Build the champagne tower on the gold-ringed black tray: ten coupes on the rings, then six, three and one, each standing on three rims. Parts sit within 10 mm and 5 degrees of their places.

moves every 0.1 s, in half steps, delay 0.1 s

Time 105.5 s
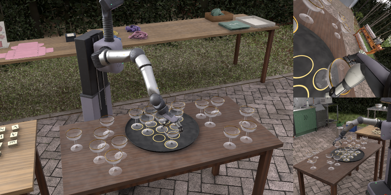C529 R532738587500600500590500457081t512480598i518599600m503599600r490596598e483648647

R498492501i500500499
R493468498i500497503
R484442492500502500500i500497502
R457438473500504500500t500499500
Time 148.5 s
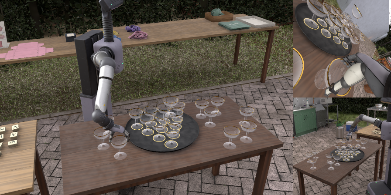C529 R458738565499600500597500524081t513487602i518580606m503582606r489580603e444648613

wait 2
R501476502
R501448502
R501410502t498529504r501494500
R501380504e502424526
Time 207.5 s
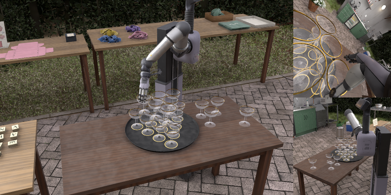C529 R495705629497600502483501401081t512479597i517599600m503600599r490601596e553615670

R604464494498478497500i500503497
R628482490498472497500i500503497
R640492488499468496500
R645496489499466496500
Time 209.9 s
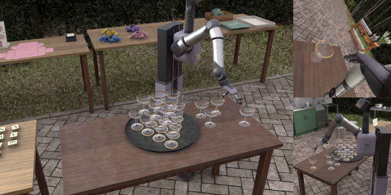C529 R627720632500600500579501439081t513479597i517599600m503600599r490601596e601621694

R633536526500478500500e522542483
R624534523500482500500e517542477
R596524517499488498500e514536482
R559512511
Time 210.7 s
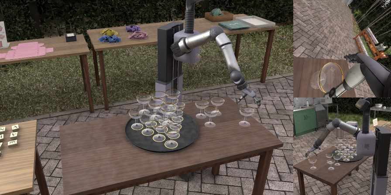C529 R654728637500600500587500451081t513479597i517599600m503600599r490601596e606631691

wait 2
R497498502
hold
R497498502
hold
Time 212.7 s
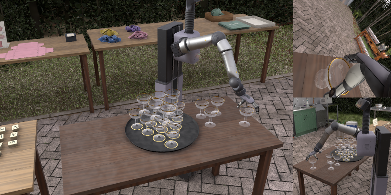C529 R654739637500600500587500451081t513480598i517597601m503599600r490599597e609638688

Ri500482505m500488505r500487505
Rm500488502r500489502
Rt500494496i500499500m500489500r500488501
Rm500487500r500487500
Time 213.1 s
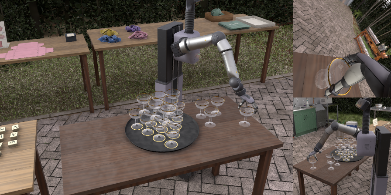C529 R654739637500600500587500451081t513486601i517583605m504584605r490583602e609638688

Rt500505502i500496501m500500501r500494500
Rt500523507i500490502m500502501r500499500
Rt500537507i500485501m500501500r500501500
Ri500484500m500493499r500495500
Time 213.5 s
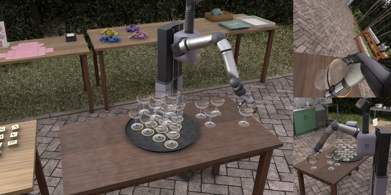C529 R653738637500600500587500451081t513487602i518580606m503583606r490580602e609638688

Rt500530504i499483501m500491500r500493501
Ri499482501r500492501
Rr501492501
Rr501493500
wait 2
R501476502
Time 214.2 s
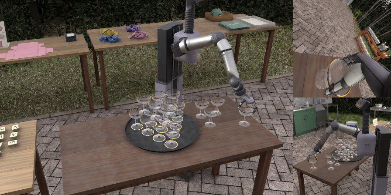C529 R654738637500600500587500451080t513487602i517579606m503581606r489580602e609638688

R501448502
R500408500
R498380501t499528504e469422529
R497364502
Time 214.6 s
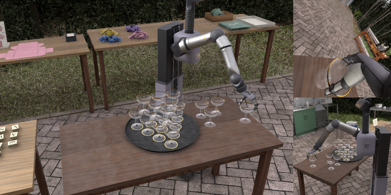C529 R654730637500600500587500451080t513487602i517579606m503581606r489580602e607633689

R492362503
R478380501
R457404500500496500500
R425428497500494500500
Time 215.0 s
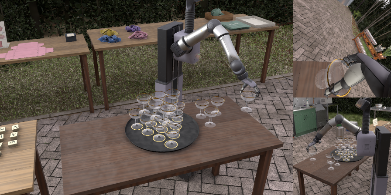C529 R651707637500600500588500452080t513487602i517579606m503581606r489580602e601619698

R396444496500492500500
R376452497501492502500
R368456495500492500500e420444494
R364456496500492500500t498527504r501493500e418448495
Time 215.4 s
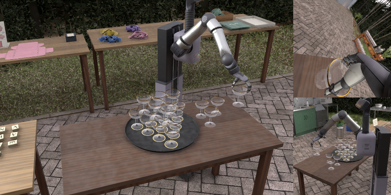C529 R636700636500600500589500455080t513487602i517579606m503581606r489580602e594612699

R364458496500494500500e418454498
R364458496
R364460496501498502500
R364460496e461478515
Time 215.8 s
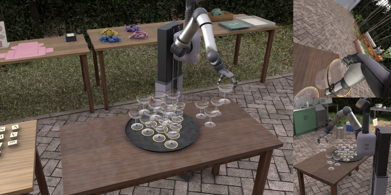C529 R611692635501600500591499458080t513487602i517579606m503581606r489579602e577602699

R365458495e490490520
R365458495500502503500e515500516
R365456495498506501500e526508508
R364456493498508501500e525512493
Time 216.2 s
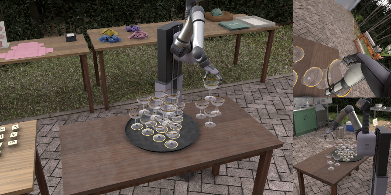C529 R588686634500600500590500457080t513487602i517579606m503581606r489579602e577601701

R364456493500508500500e507508482
R364456493501508502500e495508471
R364458493501510502500t498526504e476504468
R364464493500510503500e471506459
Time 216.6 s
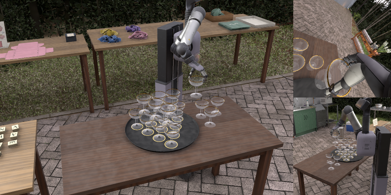C529 R566679632501600500588500453080t513487602i517579606m503581606r489579602e576602697

R362470495498510501500e462508451
R360478494498510501500e447506447
R360486494500510500500e442512441
R358490496501510502500e435518439
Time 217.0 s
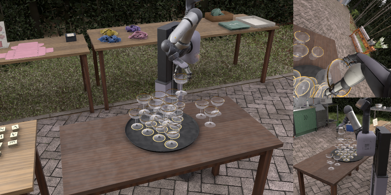C529 R543676631501600500585499448080t513487602i517579606m503581606r489579602e568603689

R358492496501508502500e428522439
R360490494500508503500e426530436
R362492495e418532442
R375492495e423534448
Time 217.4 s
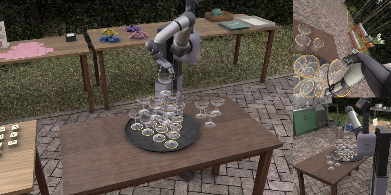C529 R520674630500600500583500444080t513487602i517579606m503581606r489579602e557607679

R396494496t498525504r501492501e433538453
R433496498e459530466
R468496502
R491496502t498524504r501493500
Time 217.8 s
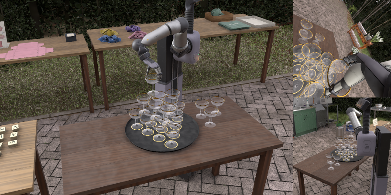C529 R506674629500600500583500444080t512487602i517578606m503581606r489579602e548612673

hold
hold
hold
hold
hold
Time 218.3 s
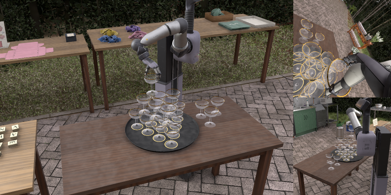C529 R506674629500600500583500444080t512487602i517578606m503581606r489579602e548612673

R506498501
hold
hold
hold
hold
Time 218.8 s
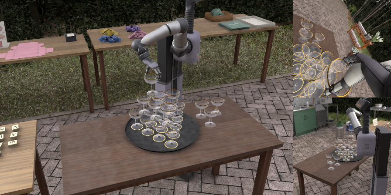C529 R506674629500600500583500444080t512487602i517578606m503581606r489579602e548612673

R506512501
R508526501500500503500
R508534501
R507532502
R504524502
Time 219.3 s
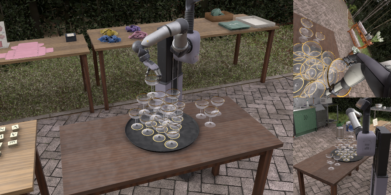C529 R507678629499600500583501444080t512487602i517578606m503581606r489579602e549613672

R501520502
R501512502
R503508500
hold
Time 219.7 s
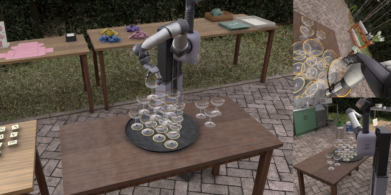C529 R507681629499600500583501444080t512487602i517578606m503581606r489579602e549614671

hold
Rt500524504
hold
hold
Rt500512503i499492501m500496500r501496500
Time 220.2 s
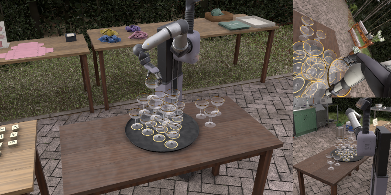C529 R507681629498600500583501444081t512486602i517579606m503581606r489580602e549614671

Rt499500500i500499500m500499500r500500501
Rt500498499i500501500m500502500r500502500
Rt500497498i500502500m500503500r500503500
Rt500497497i500503500m500504500r500504500
Rt500494496i500510498m500512497r500512498
Rt498491494i500520491m500515494r500514496
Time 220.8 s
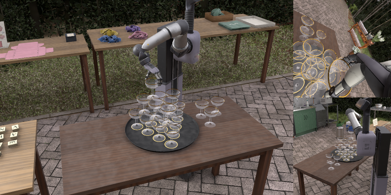C529 R507682629499600500583501444081t512481599i517584605m503587605r489585602e549614671

Rt500495497i500516492m500514494r500512495
Rt501500500r500510495
hold
R505482504
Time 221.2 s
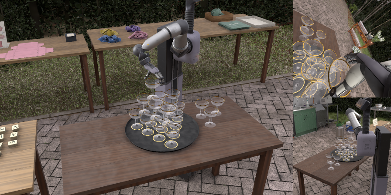C529 R507682629499600500583501444081t512477597i517600597m503600599r489600597e549614671

R509454506500498500500
R531440514500492500500
R561446527500484500500
R590466539500476497500
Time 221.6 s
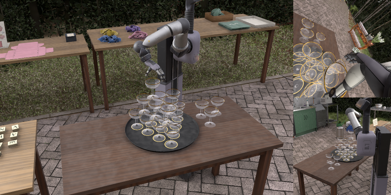C529 R511675630499600500585501447081t513479597i517600597m503600599r489601596e553611674

R614486546500468497500
R623510552500462497500
R625532551502460499500e578488539
R620552552502458499500
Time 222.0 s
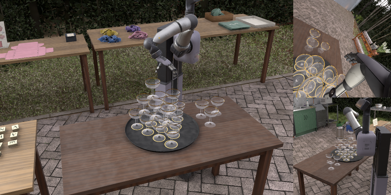C529 R527674637500600500592500462081t513479597i517600597m503600599r489601596e563608679

R616564550500456500500
R613570549500454500500
R612572548500454500500
R611570546500452500500
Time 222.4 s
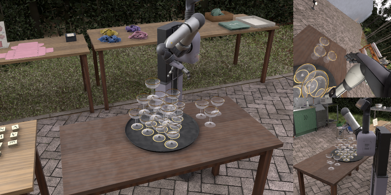C529 R546684644500600500599500485081t513479597i517600597m503600599r489601596e574608684

R608568546502452499500
R605568545502452499500
R602566545502452499500
R600564545500452500500
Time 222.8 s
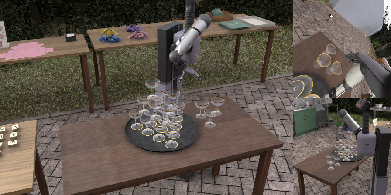C529 R566697652500600500599500516081t513479597i517600597m503600599r489601596e586612688

R598562543499452498500
R597562541499452498500
R597564541499450498500
R597564541500450500500
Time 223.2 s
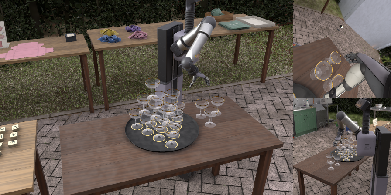C529 R582708659500600500591500542081t513479597i517600597m503600599r489601596e595616691

R598564543500450500500
R602566545500452500500e536528518
R605568545500452500500e524522509
R602566545500454497500e512516496
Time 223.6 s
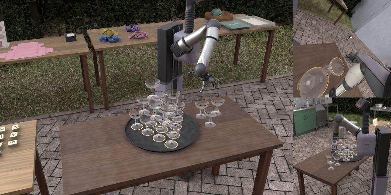C529 R598719665499600500575501566081t513479597i517600597m503600599r489601596e601621694

R597562541500458497500e516522495
R577548534499468498500e517522499
R547528522
hold
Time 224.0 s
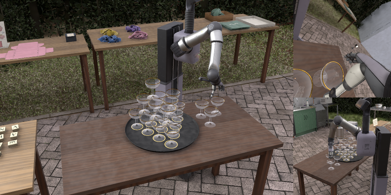C529 R612727671500600500561500579081t513479597i517600597m503600599r489601596e604625694

hold
hold
hold
hold
hold
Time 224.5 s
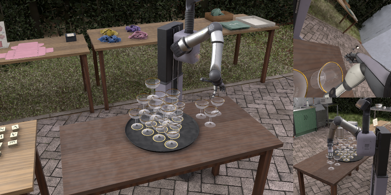C529 R612728671500600500560500580081t513479597i517600597m503600599r489601596e604625694

hold
R498498501
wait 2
R500512503
R500526503
R500540503
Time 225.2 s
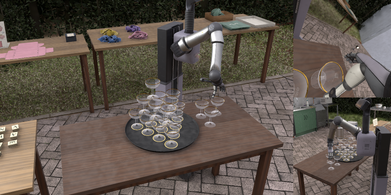C529 R612729671500600500560500580081t513479597i517600597m503600599r489601596e604626693

R498548501
R498546501
R498540501
R501524502
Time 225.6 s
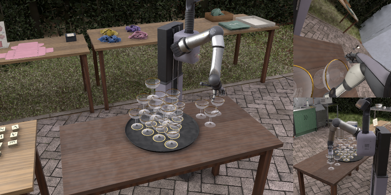C529 R612737671500600500560500580081t513479597i517600597m503600599r489601596e606631689

hold
R500504503500498500500
hold
hold
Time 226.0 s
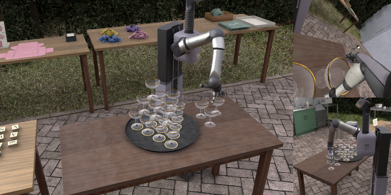C529 R612739671500600500560500580081t513479597i517600597m503600599r489601596e606632688

R500498503500500500500
hold
Rt500503502i500497503m500495503r500495503
Rt500511506i500489507m500487506r500487506
Rt500512506i500488507r500487506
Ri500484505m500488503r500488503
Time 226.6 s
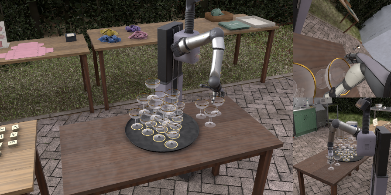C529 R612739671500600500560500580081t513484601i517595601m503593603r489593600e606632689

Rt500502501i500486503m500489501r500490501
Ri500498500m500487500r500487500
Rt500507502i500498501m500499500r500495500
Rt500521505i500494502m500500501
